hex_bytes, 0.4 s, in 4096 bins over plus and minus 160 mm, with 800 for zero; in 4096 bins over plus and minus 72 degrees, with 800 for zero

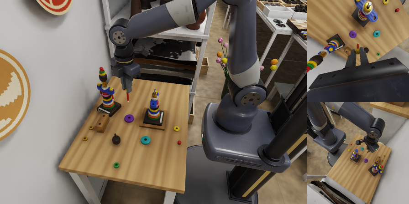R -95 451 561, -1 100 0, 76 0 -66, 15. Base. Camera 677, 2 68 73, 100 -2 0

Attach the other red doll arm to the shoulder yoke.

ABBB247E2800800800EE4800800800
